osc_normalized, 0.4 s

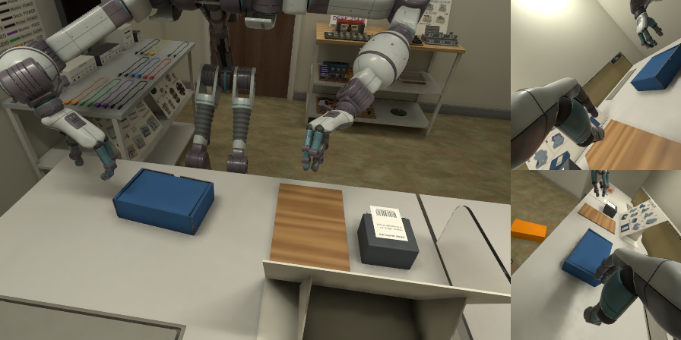R 721 -168 140, -2 -13 -99, 15 98 -13, 69, tips 21 13 153, 30 103 155, 6 103 154. L 614 418 156, 54 -14 -83, -69 49 -53, 14, tips 22 -34 154, 23 -82 155, 9 -54 93. Base. Camera 1353 363 681, -79 -11 -61, -16 99 3

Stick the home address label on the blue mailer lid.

[0.000, 0.000, 0.000, 0.000, 0.000, 0.000, -0.16, 0.000, 0.000, 0.000, 0.000, 0.000, 0.000, 0.000, 0.000, 0.000, -0.017, 0.481, -0.010, -0.103, -0.093, 0.293, 0.77, 0.000, 0.000, 0.000, 0.000, 0.000, 0.000, 0.000, 0.000, 0.000, 0.000, 0.000, 0.000]
